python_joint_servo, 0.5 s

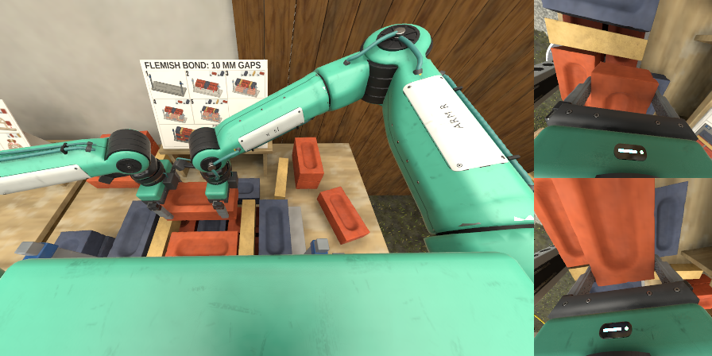R joints 100 -1 -106 109 -85 71 17, 382 120 254, -1 0 -100, 100 0 -1, 102. L joints 87 69 -98 138 81 -84 -20, 381 281 251, 0 0 -100, 100 0 0, 102. Torso joints 657. Base. Head -1 56. Camera 128 2 736, 56 -1 -83, -1 -100 0
right.servo_j([1.749, -0.019, -1.858, 1.898, -1.490, 1.238, 0.305])
right.gripper.move(0.102)
left.servo_j([1.512, 1.205, -1.703, 2.414, 1.414, -1.463, -0.350])
left.gripper.move(0.102)
torso.move(0.657)
base.move(0.000, 0.000, 0.000)
head.move(-0.014, 0.976)

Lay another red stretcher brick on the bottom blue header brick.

right.servo_j([1.709, -0.033, -1.900, 1.886, -1.538, 1.210, 0.318])
right.gripper.move(0.092)
left.servo_j([1.449, 1.191, -1.734, 2.397, 1.331, -1.426, -0.342])
left.gripper.move(0.092)
